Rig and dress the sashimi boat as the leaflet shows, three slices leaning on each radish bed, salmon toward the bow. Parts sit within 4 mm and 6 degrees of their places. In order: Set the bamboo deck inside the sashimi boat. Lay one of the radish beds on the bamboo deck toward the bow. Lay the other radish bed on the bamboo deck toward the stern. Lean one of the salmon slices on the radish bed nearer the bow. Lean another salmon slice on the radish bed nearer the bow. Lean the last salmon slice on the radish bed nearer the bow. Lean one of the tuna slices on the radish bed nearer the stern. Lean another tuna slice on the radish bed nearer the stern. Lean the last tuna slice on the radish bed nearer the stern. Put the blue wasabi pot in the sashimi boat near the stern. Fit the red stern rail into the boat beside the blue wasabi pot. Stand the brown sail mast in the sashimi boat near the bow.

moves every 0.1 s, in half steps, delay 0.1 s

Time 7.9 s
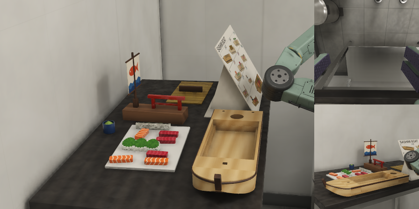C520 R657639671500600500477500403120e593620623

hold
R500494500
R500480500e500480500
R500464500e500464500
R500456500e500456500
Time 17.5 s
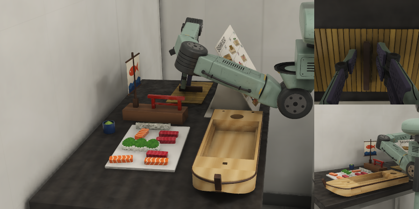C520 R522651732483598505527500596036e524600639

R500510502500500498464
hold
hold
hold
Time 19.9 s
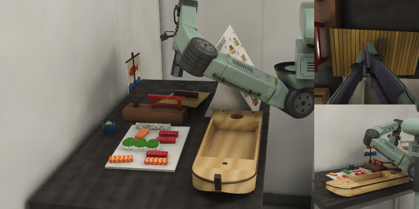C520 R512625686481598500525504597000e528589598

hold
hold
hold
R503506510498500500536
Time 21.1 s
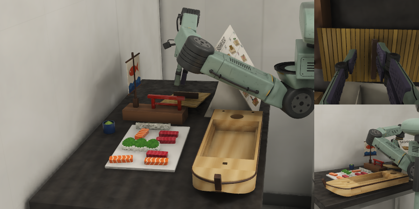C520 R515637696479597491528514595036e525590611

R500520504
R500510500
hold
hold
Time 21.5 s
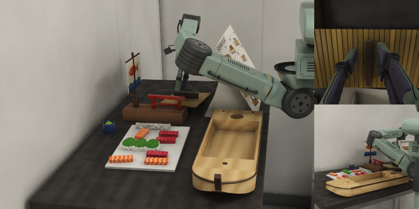C520 R515642697479597491529515595036e524592613

hold
R502504504
R504508506
R502514504
R500520500
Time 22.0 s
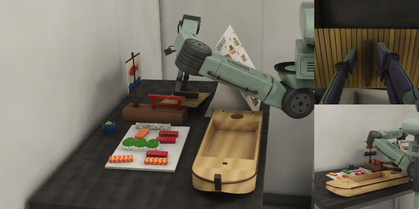C520 R516643698479597491529514595036e524592613

R498524498
R498522496
R500516496
R500508498500500502464
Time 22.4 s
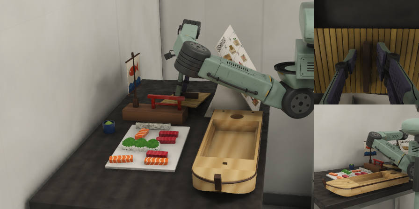C520 R515648698479597491529514595036e523594613

R500504500
hold
hold
hold
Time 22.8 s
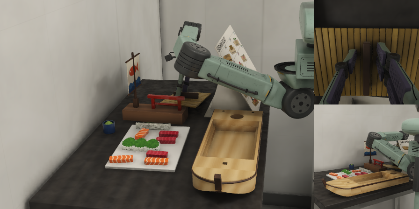C520 R515649698478597491529515595036e523594613

hold
hold
hold
hold
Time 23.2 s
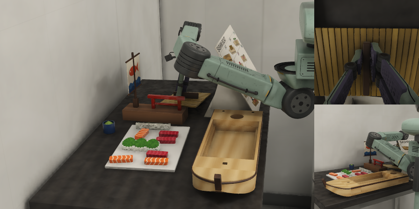C520 R515649698478597491529515595012e523594613

hold
hold
hold
R500496500
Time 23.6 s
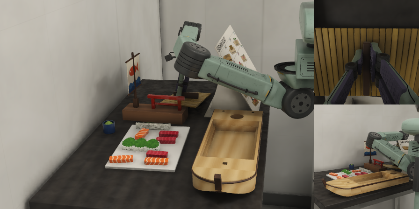C520 R515649698478597491529515595012e523594613

R500486500
R500470498
R499442492498500500500
R497420482496500500500e514472495
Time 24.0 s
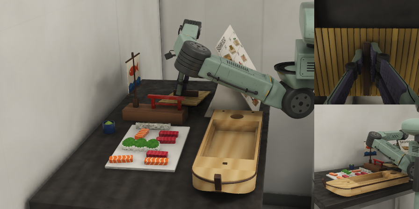C520 R515646697478597492529515595011e524593612

R493426456494500502500
R489440431492498503500
R485458407496494500500
R480470391502490500500
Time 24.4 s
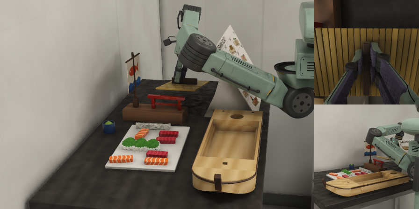C520 R514630688477597488528518594011e527587606

R479478379504486500500
R481482379504484500500e532518391
R483484379506482500500
R485486379506480500500
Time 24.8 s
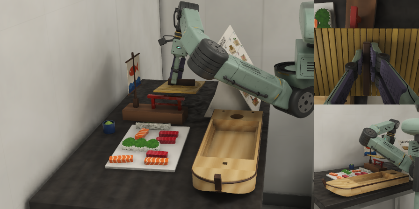C520 R510625663478597489519516597011e534588583

R491488378506478500500
R497492380506478500500
R507496377506482500500e587512403
R522500382508490499500e602510408
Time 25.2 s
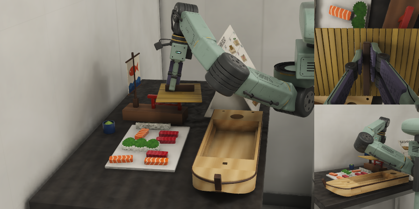C520 R507623637479597491504510599011e546593561

R544504393508504499500e610518414
R559510403508518495500e617526421
R564512419506524494500e612524438
R561512435504526494500e609514454
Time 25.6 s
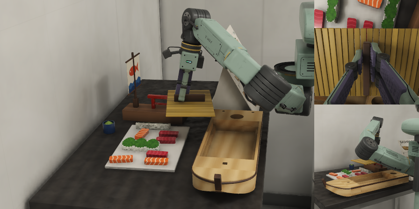C520 R516624612480598498506503600011e570598541

R550510448502522496500e596504471
R537508459502516496500e577502482
R522504470502510496500e547506489
R511500479
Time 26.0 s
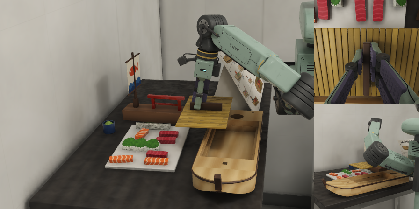C520 R527626600482598503522501597011e592600533

hold
R500498498500500500500
R500500500
hold
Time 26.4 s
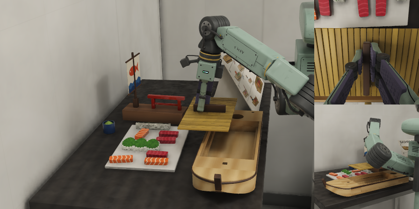C520 R529626597483599504524500597011e594601532

B499499500
R500498500 B492495500
B480486500
B469478501
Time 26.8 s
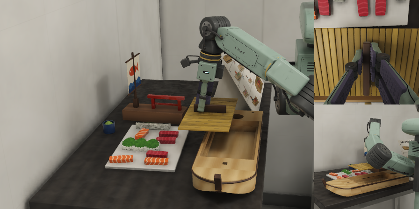C520 R530627598484599504524500597011e596601533

B462473501
B461473501
B469478500
B481487500
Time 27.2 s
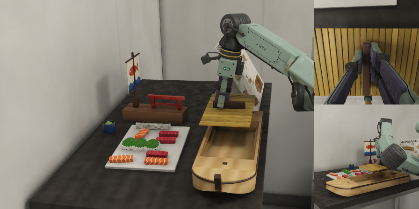C520 R547626604483598504524500597011e613601540

hold
hold
hold
hold
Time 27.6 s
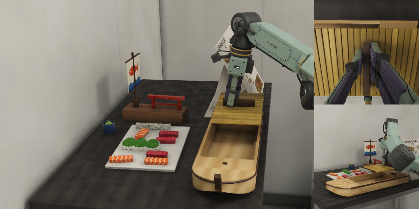C520 R552626606483598504524500597011e618601542

hold
hold
R495504488
R492508474e522498498
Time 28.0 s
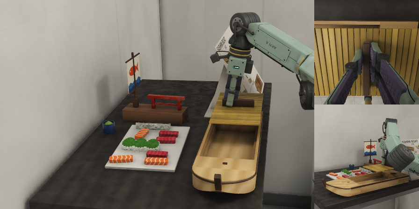C520 R552626606483598504524500597011e618601542

R485514453e540496497
R477520435e536510493
R475526426
R473526426e526516494
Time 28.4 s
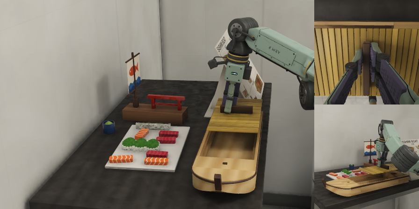C520 R549629597483599505524500597011e624603541

R478522437e530496500
R484516449e522496500
R490514471e510504499
R495516488
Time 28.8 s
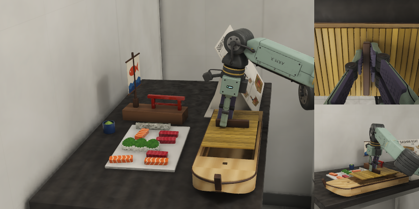C520 R544635583483599505524500597011e629605540

R498516496
R500516500
R500520500
R500524500
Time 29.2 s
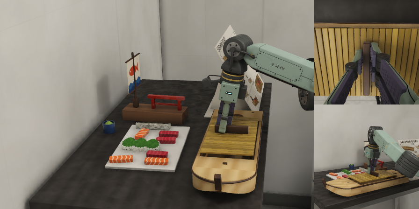C520 R543638581483598504524500597011e630607539

R500524500
R502522500
R502518500
R500512500
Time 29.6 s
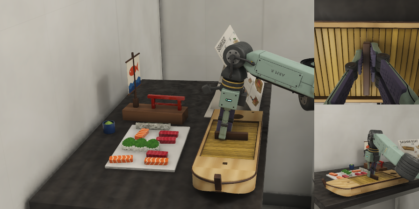C520 R543644581483598504524500597011e631610539

hold
hold
hold
R500500500500500500514
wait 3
